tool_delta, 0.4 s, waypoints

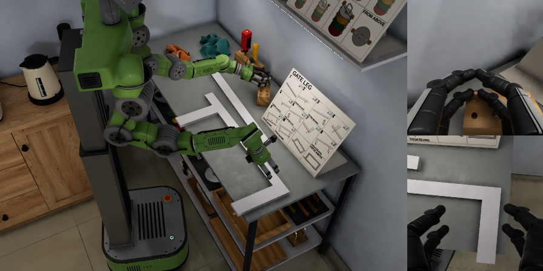R 232 1303 1053, 31 93 20, 55 0 -84, 90, tips 19 -53 146, 18 53 147, -18 53 147, -18 -53 147. L 321 1367 1673, 94 31 -12, -13 0 -99, 0, tips 19 6 147, 18 -7 146, -18 -8 147, -18 11 147. Base. Camera 1463, -1 73 68, 100 1 0

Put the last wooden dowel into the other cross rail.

R500500500500500500499t500500500i500500500m500500500r500500500 L507500497t500496498i500507497m500510496r500491497 B500500500
